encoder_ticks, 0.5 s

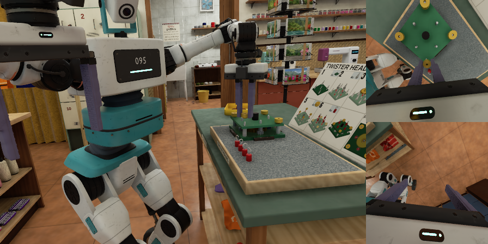R joints -3 110 25 116 -63 100 -147, 330 -386 219, 0 0 -100, 0 -100 0, 128. L joints 118 42 -111 108 -71 83 151, 429 186 127, 0 0 -100, 100 1 0, 26. Torso joints 262. Base. Camera 707 -564 333, -56 78 -28, 82 57 -6
2018,3296,2328,3363,1336,3183,373,128,3394,2531,789,3276,1244,2995,3770,26,262,0,0,2048

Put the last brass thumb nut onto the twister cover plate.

2018,3296,2328,3363,1336,3183,373,128,3390,2531,773,3279,1238,2980,3897,0,262,0,0,2048
